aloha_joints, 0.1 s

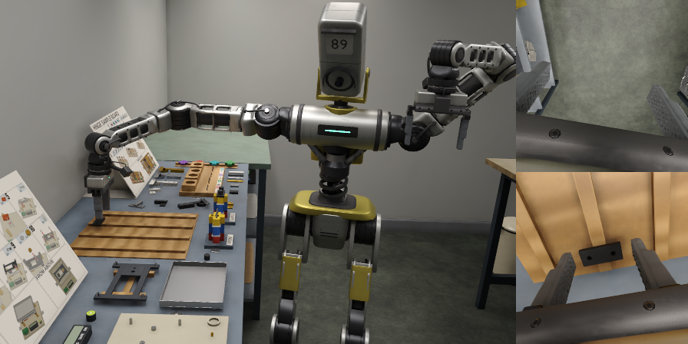R joints 47 91 -61 62 -83 78 -133, 301 -676 51, 0 0 -100, 97 23 0, 64. L joints -9 136 39 110 -39 92 -139, 326 238 351, 0 0 -100, 0 100 0, 110. Torso joints 427. Base. Camera 1494 40 595, -94 -19 -29, -21 98 4
[-0.164, 2.379, 0.675, 1.921, -0.688, 1.605, -2.418, 1.00, 0.825, 1.594, -1.065, 1.090, -1.442, 1.364, -2.317, 0.58, 0.427, 0.000, 0.000, 0.000]

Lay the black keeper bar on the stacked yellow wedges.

[-0.164, 2.379, 0.674, 1.921, -0.688, 1.605, -2.418, 1.00, 0.833, 1.554, -1.051, 0.995, -1.463, 1.376, -2.377, 0.58, 0.427, 0.000, 0.000, 0.000]
